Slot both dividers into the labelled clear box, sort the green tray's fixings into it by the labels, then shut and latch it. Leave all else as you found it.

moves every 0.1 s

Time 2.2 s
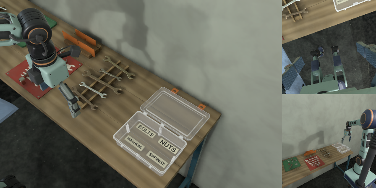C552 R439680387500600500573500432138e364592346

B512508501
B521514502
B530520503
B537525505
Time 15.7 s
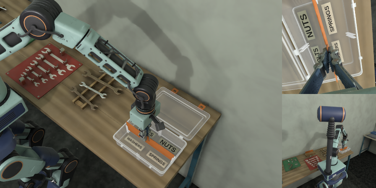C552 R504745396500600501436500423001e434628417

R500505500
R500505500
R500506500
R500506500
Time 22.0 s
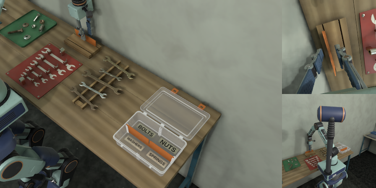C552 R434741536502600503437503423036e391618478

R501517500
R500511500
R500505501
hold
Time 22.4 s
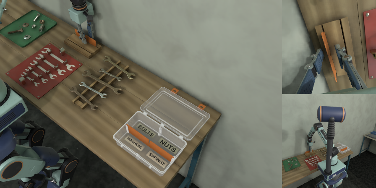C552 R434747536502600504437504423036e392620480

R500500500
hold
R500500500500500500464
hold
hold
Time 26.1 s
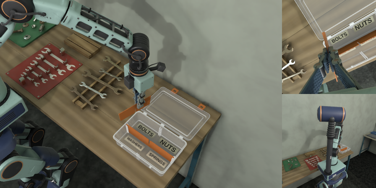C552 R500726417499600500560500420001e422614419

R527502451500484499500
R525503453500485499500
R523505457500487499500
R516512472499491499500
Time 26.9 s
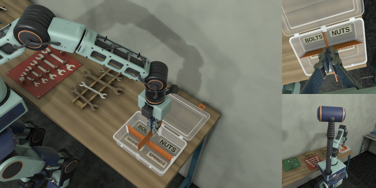C552 R511732396500600500577500437001e432627407

hold
hold
R500502500
R500505500501500500500
R500506499
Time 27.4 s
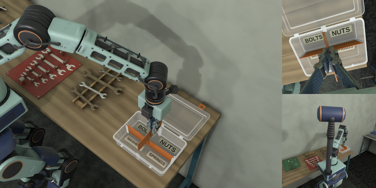C552 R511733396500600500577500437001e432628407

R500506499
R499505500
R499505500
R500505500
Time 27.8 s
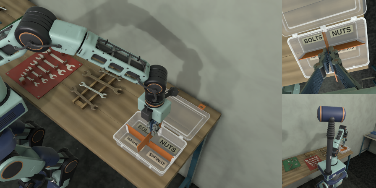C552 R511736396500600500577500437001e433628406

R500506500
R500506500
R500506500
R500506500
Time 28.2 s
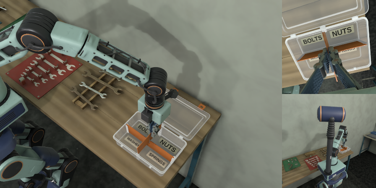C552 R511738396500600500577500437001e433629406

R500506500
R500505500
R500505500
R500505500
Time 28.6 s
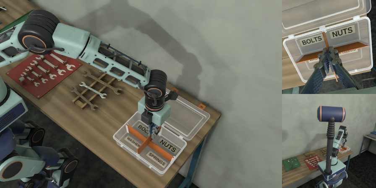C552 R511741396500600500577500437001e434631406

R500506500
R500506500
R500505500
R500505500
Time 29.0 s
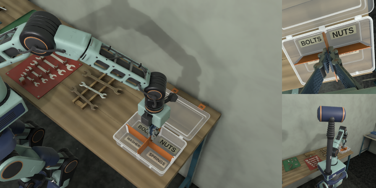C552 R511743396500600500577500437001e435632406

R500506500
R500506500
R500505500
R500505500
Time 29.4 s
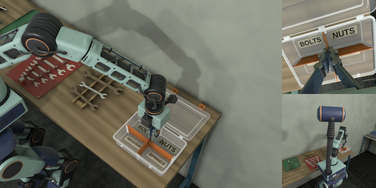C552 R511746396500600500577500437001e436633406

R500506500
R500506500
R500506500
R500506500
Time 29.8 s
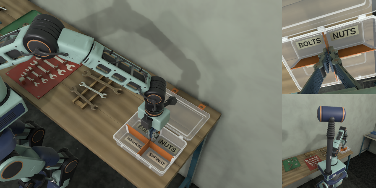C552 R511748396500600500577500437001e436634406

R500506500
R500506500
R500501500
hold
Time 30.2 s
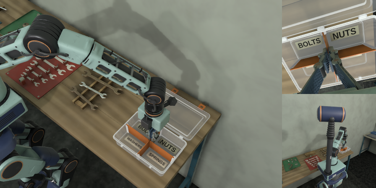C552 R511749396500600500577500436001e436634406

hold
hold
hold
hold
R500501500500500500540
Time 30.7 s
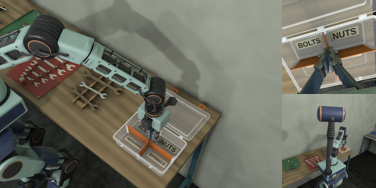C552 R511749396500600500577500436002e436634406

R500501500500500500540
R500500500500500500540
R500499500500500500540
R500499500500500500540
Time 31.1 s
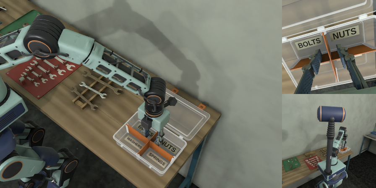C552 R511749396500600500577500437052e436634406

R500500500500500500540
R500500500500500500540
R500500500500500500540
R500500500500500500540
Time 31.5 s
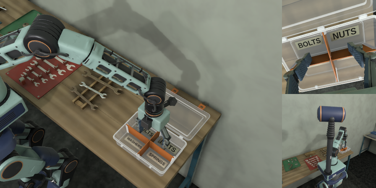C552 R511749396500600500577500437109e436634406

R500500500500500500536
hold
hold
R500499500
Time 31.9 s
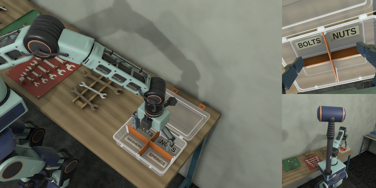C552 R511749396500600500577500437138e436634406

R500491500
R500479501
R495467506500499500500
R488461512500498500500
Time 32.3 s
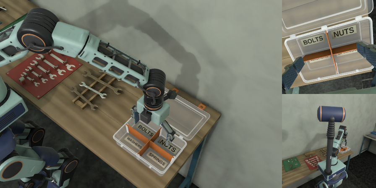C552 R509738397500600500578500437138e433629407

R478469522500497500500
R469481532500495500500
R465489538500494501500
R464492540500494501500
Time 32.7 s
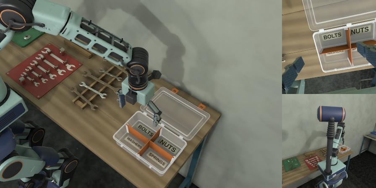C552 R496730411501600500582500443138e423616412

R466495541501494501500
R467497542501494501500
R469498544500494501500
R470499545500494501500
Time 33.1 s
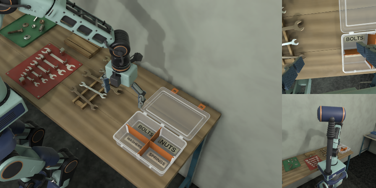C552 R482729430500600500587500451138e413607420

R470500545500494501500
R470500544500494501500
R470500545501494501500
R470500545501494500500
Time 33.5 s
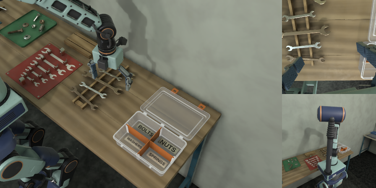C552 R469729449500600500591500459138e406603427

R469500544500494500500
R469500543500494501500
R468500543501493501500
R467500542501494501500
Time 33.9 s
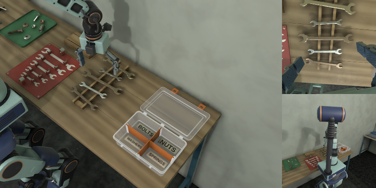C552 R455729468500600500595500468138e400601433

R466499541500494500500
R464500541500494500500
R463500540501494501500
R462500538501494501500
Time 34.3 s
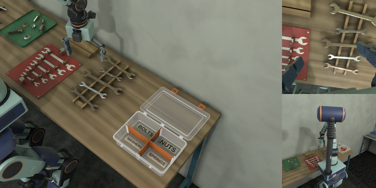C552 R439729485500600500597500476138e395599439

R461500537500494500500
R461500536500494500500
R459500536501493501500
R458500534501493501500
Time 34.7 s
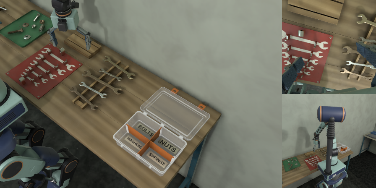C552 R421729501500600500599500486138e390599445

R457500533500494501500e495502512
R457500532500494500500
R457500532500494500500
R455500532501494501500
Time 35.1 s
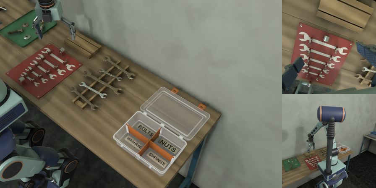C552 R405729513500600500600500494138e387600451

R455500532501494501500
R457500530500494500500
R457499531500494500500
R457498532501494501500
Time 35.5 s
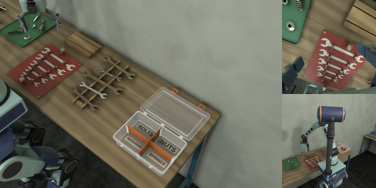C552 R386729526500600500600500503138e383603460

R457495533501494501500
R458494533500494500500
R459492534500494500500
R461491534501494501500
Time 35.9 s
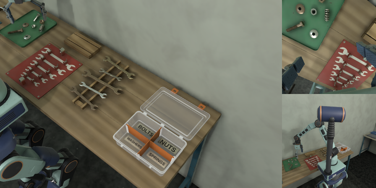C552 R365726542500600500599500513138e378607470

R463489534501494501500
R466488532500494500500
R473490526500496500500
R481492519501497500500
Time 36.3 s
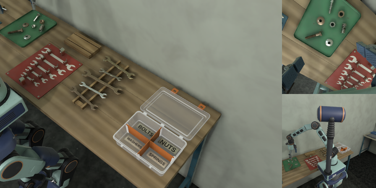C552 R352721555500600499598500520138e373613479

R491495510
R497498503
hold
hold
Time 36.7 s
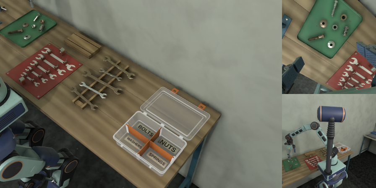C552 R350720556500600500598500521138e372614480

R500509497500497501460
R500519494500494501460
R500526492500491500460
R500529491500490500460
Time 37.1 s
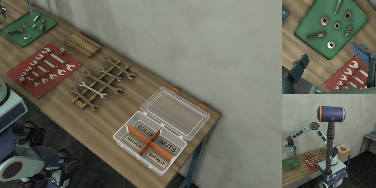C552 R350729554499600500595501531109e373615481

R500525492500492500460
R500518494500494500460
R499510497500496500464e504503503
Re504502501
